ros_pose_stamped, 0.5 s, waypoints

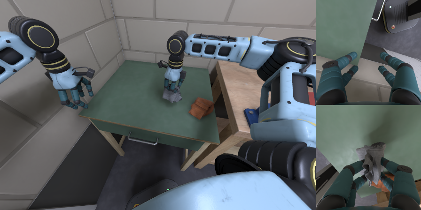R 480 -270 260, 0 0 -100, 46 -89 0, 9, tips 18 2 130, 19 28 131, -19 25 130, -19 3 128. L 512 115 322, 0 1 -100, -95 33 0, 49, tips 18 32 131, 19 -32 131, -19 -33 131, -19 33 131. Base. Head -24 49. Camera 126 -33 627, 60 -27 -75, -41 -91 0
right_pose: {position: {x: 0.4803, y: -0.2700, z: 0.2600}, orientation: {x: -0.972, y: -0.236, z: 0.000, w: 0.000}}
right_gripper: {position: 0.0093}
right_thumb: {thumb_x: 0.0181, thumb_y: 0.0020, thumb_z: 0.1300}
right_index: {index_x: 0.0186, index_y: 0.0276, index_z: 0.1307}
right_middle: {middle_x: -0.0186, middle_y: 0.0253, middle_z: 0.1302}
right_ring: {ring_x: -0.0186, ring_y: 0.0026, ring_z: 0.1282}
left_pose: {position: {x: 0.5125, y: 0.1146, z: 0.3217}, orientation: {x: -0.581, y: 0.814, z: 0.003, w: 0.001}}
left_gripper: {position: 0.0488}
left_thumb: {thumb_x: 0.0183, thumb_y: 0.0325, thumb_z: 0.1311}
left_index: {index_x: 0.0186, index_y: -0.0325, index_z: 0.1311}
left_middle: {middle_x: -0.0186, middle_y: -0.0326, middle_z: 0.1312}
left_ring: {ring_x: -0.0186, ring_y: 0.0326, ring_z: 0.1312}
base: {forward: 0.0000, left: 0.0000, turn_left: 0.000}
head: {pan: -0.420, tilt: 0.852}

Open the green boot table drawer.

right_pose: {position: {x: 0.4798, y: -0.2703, z: 0.2599}, orientation: {x: -0.972, y: -0.235, z: -0.002, w: -0.004}}
right_gripper: {position: 0.0000}
right_thumb: {thumb_x: 0.0182, thumb_y: 0.0131, thumb_z: 0.1233}
right_index: {index_x: 0.0186, index_y: 0.0087, index_z: 0.1250}
right_middle: {middle_x: -0.0186, middle_y: 0.0091, middle_z: 0.1257}
right_ring: {ring_x: -0.0186, ring_y: 0.0146, ring_z: 0.1203}
left_pose: {position: {x: 0.5114, y: 0.1150, z: 0.3216}, orientation: {x: -0.581, y: 0.814, z: 0.003, w: 0.001}}
left_thumb: {thumb_x: 0.0183, thumb_y: 0.0332, thumb_z: 0.1310}
left_index: {index_x: 0.0186, index_y: -0.0335, index_z: 0.1312}
left_middle: {middle_x: -0.0186, middle_y: -0.0331, middle_z: 0.1310}
left_ring: {ring_x: -0.0186, ring_y: 0.0323, ring_z: 0.1312}
base: {forward: -0.0204, left: 0.0096, turn_left: 0.015}
